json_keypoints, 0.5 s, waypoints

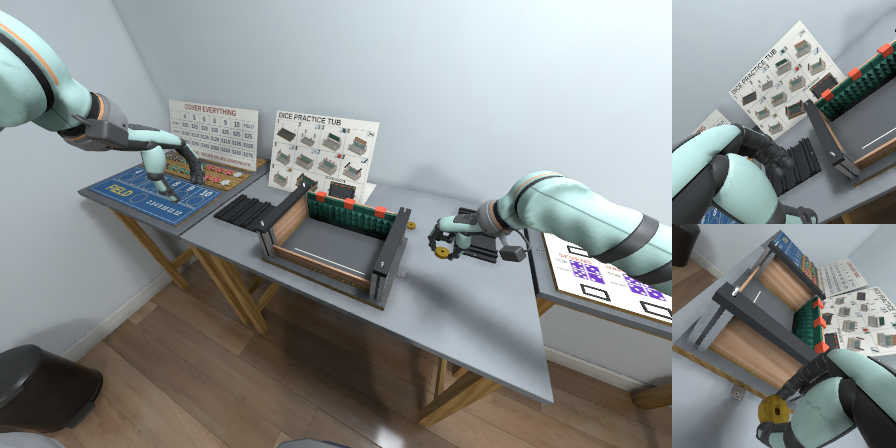R 529 -135 136, 0 0 -100, 54 84 0, 13, tips 13 22 104, 13 58 105, 5 38 53. L 430 332 322, 0 0 -100, -100 0 0, 40, tips 13 -13 105, 20 -65 106, 6 -66 106. Base. Camera 169 18 517, 72 17 -67, 20 -98 -3
{"right": {"points": [529.1, -135.3, 256.4, 520.2, -149.3, 136.4, 538.4, -121.2, 136.4], "thumb": [13.0, 21.8, 104.3], "index": [13.3, 58.0, 105.2], "middle": [5.4, 37.7, 52.7]}, "left": {"points": [429.7, 331.8, 442.2, 399.5, 331.6, 322.2, 459.8, 331.4, 322.2], "thumb": [12.8, -12.8, 104.8], "index": [19.7, -65.4, 105.6], "middle": [5.7, -66.1, 105.7]}, "base": [0.0, 0.0, 0.000]}

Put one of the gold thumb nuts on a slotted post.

{"right": {"points": [491.5, -57.7, 287.3, 486.2, -65.0, 167.2, 496.6, -47.9, 167.4], "thumb": [13.9, 34.8, 100.8], "index": [15.0, 45.0, 101.3], "middle": [5.4, 37.2, 53.4]}, "left": {"points": [429.8, 332.0, 442.2, 399.4, 331.8, 322.2, 460.0, 331.6, 322.2], "thumb": [12.9, -12.6, 104.8], "index": [19.7, -65.5, 105.5]}}
